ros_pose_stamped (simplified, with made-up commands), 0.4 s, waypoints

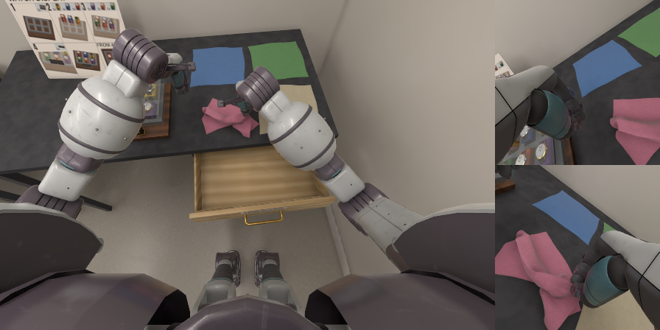R 583 8 919, 0 0 -100, 99 13 0, 0, tips 22 53 151, 29 70 154, 6 68 153. L 609 223 1000, 2 -1 -100, -99 -13 -2, 0, tips 20 -58 150, 31 -66 154, 5 -63 153. Base. Head 0 66. Camera 92 0 1521, 41 0 -91, 0 -100 0
right_pose: {position: {x: 0.5829, y: 0.0082, z: 0.9190}, orientation: {x: 0.659, y: 0.752, z: -0.001, w: 0.001}}
right_gripper: {position: 0.0000}
right_thumb: {thumb_x: 0.0221, thumb_y: 0.0527, thumb_z: 0.1509}
right_index: {index_x: 0.0289, index_y: 0.0703, index_z: 0.1538}
right_middle: {middle_x: 0.0058, middle_y: 0.0678, middle_z: 0.1525}
left_pose: {position: {x: 0.6087, y: 0.2229, z: 1.0000}, orientation: {x: -0.753, y: 0.658, z: -0.012, w: 0.005}}
left_gripper: {position: 0.0000}
left_thumb: {thumb_x: 0.0201, thumb_y: -0.0579, thumb_z: 0.1499}
left_index: {index_x: 0.0311, index_y: -0.0664, index_z: 0.1541}
left_middle: {middle_x: 0.0054, middle_y: -0.0633, middle_z: 0.1526}
base: {forward: 0.0000, left: 0.0000, turn_left: 0.000}
head: {pan: 0.000, tilt: 1.150}

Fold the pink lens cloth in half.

right_pose: {position: {x: 0.6008, y: 0.0112, z: 0.8945}, orientation: {x: 0.659, y: 0.752, z: 0.002, w: 0.002}}
right_thumb: {thumb_x: 0.0237, thumb_y: 0.0704, thumb_z: 0.1438}
right_index: {index_x: 0.0292, index_y: 0.0559, index_z: 0.1484}
right_middle: {middle_x: 0.0065, middle_y: 0.0645, middle_z: 0.1513}
left_pose: {position: {x: 0.6086, y: 0.2232, z: 1.0000}, orientation: {x: -0.753, y: 0.658, z: -0.013, w: 0.004}}
left_thumb: {thumb_x: 0.0246, thumb_y: -0.0723, thumb_z: 0.1436}
left_index: {index_x: 0.0293, index_y: -0.0510, index_z: 0.1472}
left_middle: {middle_x: 0.0063, middle_y: -0.0594, middle_z: 0.1501}
head: {pan: -0.003, tilt: 1.151}
